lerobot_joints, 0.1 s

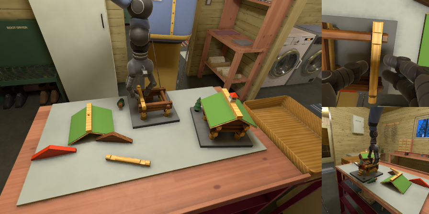R joints 112 25 -126 117 -58 6 -109, 660 -94 154, 0 -1 -100, 29 -96 1, 25, tips 0 -24 177, 15 23 178, -15 23 178. Torso joints 817. Base. Camera 1296 -7 617, -76 1 -65, -2 100 5
{"j1.pos": 111.9, "j2.pos": 24.7, "j3.pos": -126.5, "j4.pos": 116.6, "j5.pos": -58.4, "j6.pos": 6.1, "j7.pos": -109.3, "grip.pos": 17, "thumb_x.pos": 0.0, "thumb_y.pos": -24.5, "thumb_z.pos": 176.6, "index_x.pos": 15.2, "index_y.pos": 23.4, "index_z.pos": 178.2, "middle_x.pos": -15.2, "middle_y.pos": 23.4, "middle_z.pos": 178.4, "t1.pos": 817.1, "forward.pos": 0.0, "left.pos": 0.0, "turn_left.pos": 0.0}

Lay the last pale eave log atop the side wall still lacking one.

{"j1.pos": 112.9, "j2.pos": 25.0, "j3.pos": -125.8, "j4.pos": 114.8, "j5.pos": -59.3, "j6.pos": 8.4, "j7.pos": -109.6, "grip.pos": 19, "thumb_x.pos": 0.0, "thumb_y.pos": -27.5, "thumb_z.pos": 176.6, "index_x.pos": 15.2, "index_y.pos": 25.4, "index_z.pos": 178.2, "middle_x.pos": -15.2, "middle_y.pos": 25.4, "middle_z.pos": 178.4, "t1.pos": 817.0, "forward.pos": 0.0, "left.pos": 0.0, "turn_left.pos": 0.0}
